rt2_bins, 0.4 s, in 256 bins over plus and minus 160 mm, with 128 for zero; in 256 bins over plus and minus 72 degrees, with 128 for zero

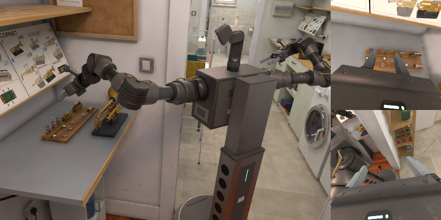R 196 -428 301, 32 81 -49, 87 -46 -18, 110. L 321 791 215, 58 50 -65, 67 -74 3, 46. Base. Camera -888 944 699, 78 -46 -43, -49 -87 5

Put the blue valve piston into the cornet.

0 128 128 128 128 128 128 0 133 182 85 125 133 137 148 128 128 128
